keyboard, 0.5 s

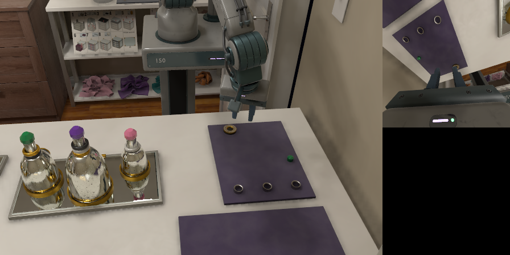R 135 571 749, 8 96 28, -96 0 27, 31. Base. Camera 769, 0 63 77, 100 0 0

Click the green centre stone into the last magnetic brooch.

> d36 r1 s22 k8 q19 j1
